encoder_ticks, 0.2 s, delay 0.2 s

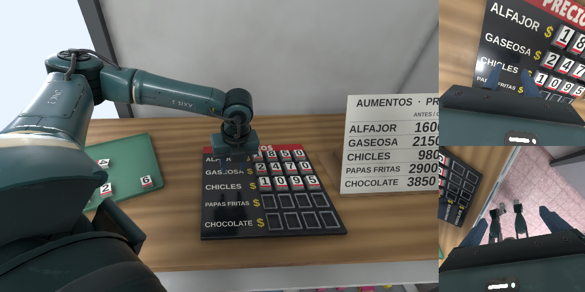R joints 112 39 -91 109 -69 96 -108, 396 -129 273, 0 0 -100, 0 -100 0, 110. L joints 94 61 -106 113 -101 78 102, 436 293 81, 11 9 -99, 75 -66 2, 42. Torso joints 420. Base. Head 40 40. Camera 94 55 508, 59 49 -64, 64 -77 0
3323,2486,1014,3294,1260,3143,820,110,3116,2745,845,3333,893,2940,3214,42,420,0,0,2048,2504,2504

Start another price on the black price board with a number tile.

3324,2486,1015,3292,1261,3144,820,110,3115,3004,847,3431,888,2949,3088,42,420,0,0,2048,2504,2504
